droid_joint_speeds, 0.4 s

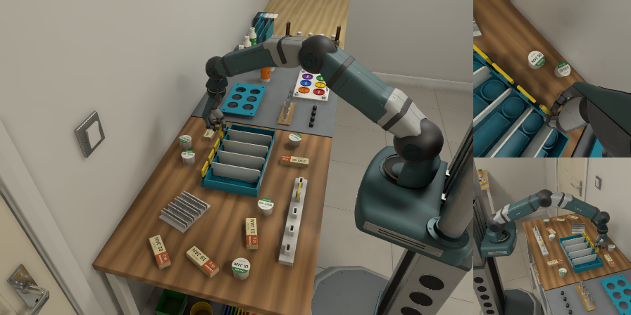R joints 5 56 61 58 -18, 674 -47 83, -52 -15 -84, 82 19 -54, 0, tips 17 46 122, 18 60 108, 6 44 74. Torso joints 667. Base. Camera 107 856 866, 37 -66 -65, -87 -49 -1

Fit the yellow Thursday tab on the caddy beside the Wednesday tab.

[0.00, 0.05, 0.04, -0.10, 0.01, 1.00, 0.000, 0.000, 0.000, 0.000, 0.000, 0.000, 0.000, 0.000, 0.000, 0.000, 0.000, 0.000, 0.000]
